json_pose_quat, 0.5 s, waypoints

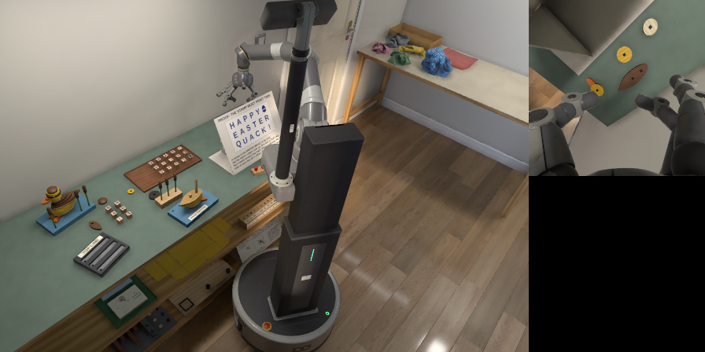R 739 128 1018, 0 1 -100, 20 98 1, 54, tips 0 -40 163, 30 91 178, 0 38 165, -30 124 158. Base. Camera -1124 596 2202, 70 -24 -67, -26 -96 8
{"arm": {"position": [0.739, 0.128, 1.018], "rotation": [0.002, 0.101, 0.995, 0.003], "gripper": 0.054, "thumb": [0.000, -0.040, 0.163], "index": [0.030, 0.091, 0.178], "middle": [0.000, 0.038, 0.165], "ring": [-0.030, 0.124, 0.158]}, "base": [0.000, 0.000, 0.000]}

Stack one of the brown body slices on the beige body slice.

{"arm": {"position": [0.781, 0.115, 0.909], "rotation": [-0.002, 0.017, 1.000, 0.001], "gripper": 0.055, "ring": [-0.030, 0.127, 0.155]}}
